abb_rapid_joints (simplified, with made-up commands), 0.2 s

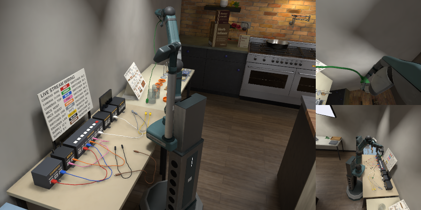R joints 31 -7 44 65 -42, 399 -216 1693, 38 -70 -61, 89 9 45, 8, tips 16 31 124, 16 61 125, 7 45 62. Torso joints 647. Base. Camera -954 1265 2043, 59 -65 -48, -73 -69 3
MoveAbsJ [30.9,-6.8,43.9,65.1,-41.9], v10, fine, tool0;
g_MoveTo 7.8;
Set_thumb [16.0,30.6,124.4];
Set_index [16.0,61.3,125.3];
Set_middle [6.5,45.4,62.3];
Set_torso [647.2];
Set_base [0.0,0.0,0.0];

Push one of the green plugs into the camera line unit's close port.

MoveAbsJ [30.9,-6.9,43.9,65.1,-41.8], v300, fine, tool0;
g_MoveTo 0.0;
Set_thumb [17.1,42.7,121.1];
Set_index [17.4,50.5,122.2];
Set_base [27.9,1.1,4.7];
